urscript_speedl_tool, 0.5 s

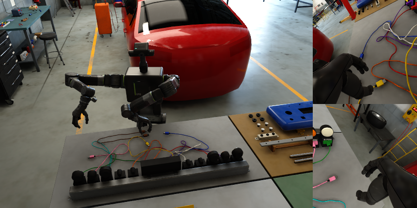R -524 972 1263, 8 99 -11, -71 -1 -70, 44, tips 15 17 124, 23 76 125, 7 76 126, -10 41 66, -21 39 60. L -112 1074 1293, 7 99 -12, -87 1 -48, 39, tips 15 -20 125, 23 -74 126, 7 -74 126, -10 -40 66, -21 -39 59. Base. Camera 1191, -2 55 84, 100 3 0

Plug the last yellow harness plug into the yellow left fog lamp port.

speedl(in_tool([0.001, 0.000, 0.000, 0.00, 0.00, 0.00]), a=5) # right
rq_move(137) # right
set_thumb([0.000, 0.000, 0.000]) # right
set_index([0.000, 0.000, 0.000]) # right
set_middle([0.000, 0.000, 0.000]) # right
set_ring([0.000, 0.000, 0.000]) # right
set_little([0.000, 0.000, 0.000]) # right
speedl(in_tool([-0.006, 0.003, 0.162, 0.00, 0.00, -0.05]), a=5) # left
rq_move(181) # left
set_thumb([0.001, 0.001, -0.002]) # left
set_index([0.002, -0.001, 0.000]) # left
set_middle([0.000, -0.003, 0.000]) # left
set_ring([-0.002, 0.000, 0.001]) # left
set_little([0.000, 0.000, 0.002]) # left
set_base([0.000, 0.000, 0.000])
